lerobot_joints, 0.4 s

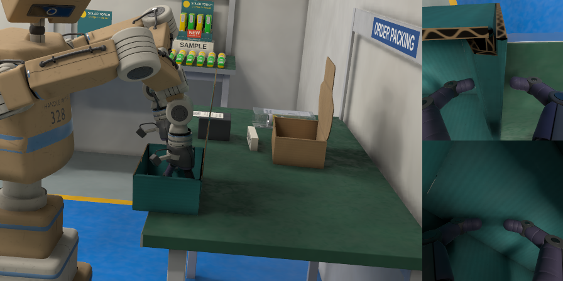R joints 117 -1 -120 90 -55 19 53, 419 -56 781, 7 7 -100, -63 77 1, 28, tips 0 -23 130, 0 22 130. L joints 120 13 -114 119 -65 -5 104, 399 127 802, 31 -4 -95, 1 100 -4, 46, tips 0 31 130, 0 -32 131. Torso joints 352. Base. Camera 489 -1576 1347, 0 97 -26, 100 2 8
{"right_j1.pos": 117.3, "right_j2.pos": -1.3, "right_j3.pos": -120.2, "right_j4.pos": 89.6, "right_j5.pos": -55.4, "right_j6.pos": 18.7, "right_j7.pos": 53.2, "right_grip.pos": 23, "right_thumb_x.pos": 0.0, "right_thumb_y.pos": -22.7, "right_thumb_z.pos": 129.8, "right_index_x.pos": 0.0, "right_index_y.pos": 22.3, "right_index_z.pos": 130.5, "left_j1.pos": 119.9, "left_j2.pos": 12.9, "left_j3.pos": -114.0, "left_j4.pos": 119.2, "left_j5.pos": -64.6, "left_j6.pos": -4.9, "left_j7.pos": 104.0, "left_grip.pos": 37, "left_thumb_x.pos": 0.0, "left_thumb_y.pos": 31.2, "left_thumb_z.pos": 130.1, "left_index_x.pos": 0.0, "left_index_y.pos": -31.9, "left_index_z.pos": 131.3, "t1.pos": 352.0, "forward.pos": 0.0, "left.pos": 0.0, "turn_left.pos": 0.0}

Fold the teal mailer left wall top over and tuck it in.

{"right_j1.pos": 116.7, "right_j2.pos": -1.5, "right_j3.pos": -120.6, "right_j4.pos": 90.0, "right_j5.pos": -55.3, "right_j6.pos": 17.9, "right_j7.pos": 53.6, "right_grip.pos": 29, "right_thumb_x.pos": 0.0, "right_thumb_y.pos": -22.8, "right_thumb_z.pos": 130.8, "right_index_x.pos": 0.0, "right_index_y.pos": 30.3, "right_index_z.pos": 136.4, "left_j1.pos": 119.9, "left_j2.pos": 6.7, "left_j3.pos": -115.9, "left_j4.pos": 119.9, "left_j5.pos": -68.7, "left_j6.pos": -9.6, "left_j7.pos": 109.8, "left_grip.pos": 35, "left_thumb_x.pos": 0.0, "left_thumb_y.pos": 31.3, "left_thumb_z.pos": 130.1, "left_index_x.pos": 0.0, "left_index_y.pos": -28.4, "left_index_z.pos": 130.1, "t1.pos": 351.6, "forward.pos": 0.0, "left.pos": 0.1, "turn_left.pos": 0.0}
